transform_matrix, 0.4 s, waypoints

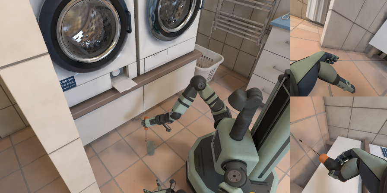R 553 -202 322, 41 -61 -68, 85 53 4, 26, tips 13 17 105, 18 56 105, 4 55 105, -10 53 102. L 484 135 120, 60 -72 -34, -74 -67 12, 81, tips 13 10 103, 18 -89 104, 3 -89 105, -11 -90 102. Camera 443 700 1380, 9 -74 -67, -99 -12 -1
right matrix: -0.334 0.848 0.411 0.553 0.592 0.528 -0.609 -0.202 -0.734 0.040 -0.678 0.322; gripper: 0.026; thumb: 0.013 0.017 0.105; index: 0.018 0.056 0.105; middle: 0.004 0.055 0.105; ring: -0.010 0.053 0.102
left matrix: 0.310 -0.737 0.601 0.484 -0.181 -0.666 -0.724 0.135 0.933 0.116 -0.340 0.120; gripper: 0.081; thumb: 0.013 0.010 0.103; index: 0.018 -0.089 0.104; middle: 0.003 -0.089 0.105; ring: -0.011 -0.090 0.102

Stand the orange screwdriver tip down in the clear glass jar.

right matrix: -0.397 0.813 0.426 0.529 0.477 0.579 -0.661 -0.193 -0.784 -0.060 -0.618 0.302; gripper: 0.011; thumb: 0.013 0.046 0.095; index: 0.017 0.041 0.101; middle: 0.004 0.045 0.102; ring: -0.011 0.049 0.101
left matrix: 0.309 -0.737 0.601 0.484 -0.182 -0.666 -0.723 0.135 0.933 0.115 -0.340 0.120
